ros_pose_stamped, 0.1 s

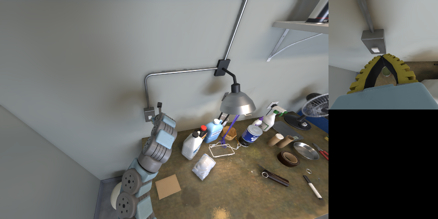R 792 -63 356, 77 10 -63, 20 -98 9, 0. Base. Camera 302 -17 880, 72 -15 -68, -20 -98 0
pose: {position: {x: 0.7917, y: -0.0632, z: 0.3561}, orientation: {x: -0.896, y: -0.109, z: -0.430, w: 0.004}}
gripper: {position: 0.0000}
base: {forward: 0.0000, left: 0.0000, turn_left: 0.000}

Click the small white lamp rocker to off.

pose: {position: {x: 0.7828, y: -0.0420, z: 0.3401}, orientation: {x: -0.882, y: -0.046, z: -0.469, w: 0.000}}
gripper: {position: 0.0001}
